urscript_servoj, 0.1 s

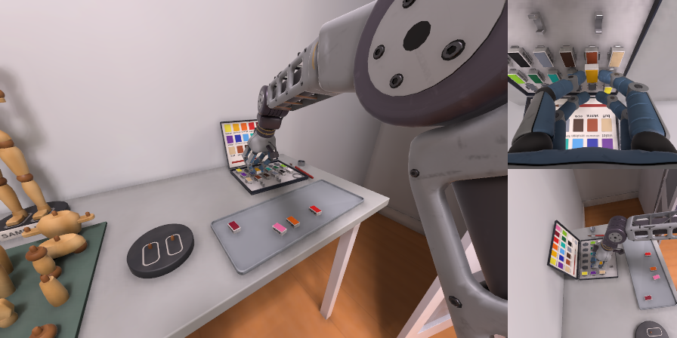R joints -32 27 76 8 52 -108, 865 400 58, 29 31 -91, -73 68 -1, 15, tips 18 -16 147, 18 16 147, -18 12 146, -18 -12 146. Torso joints 26. Base. Head 18 24. Camera 300 219 303, 87 29 -40, 31 -95 0
servoj([-0.5643, 0.4743, 1.3340, 0.1320, 0.9135, -1.8907])
rq_move(224)
set_thumb([0.018, -0.016, 0.147])
set_index([0.018, 0.016, 0.147])
set_middle([-0.018, 0.012, 0.146])
set_ring([-0.018, -0.012, 0.146])
set_torso([0.026])
set_base([0.000, 0.000, 0.0000])
set_head([0.3182, 0.4128])

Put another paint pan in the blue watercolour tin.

servoj([-0.5829, 0.5999, 1.1306, 0.1174, 0.9795, -1.8520])
rq_move(254)
set_thumb([0.018, -0.013, 0.146])
set_index([0.018, 0.010, 0.145])
set_middle([-0.018, 0.011, 0.145])
set_ring([-0.018, -0.011, 0.145])
set_base([0.000, 0.000, 0.0001])
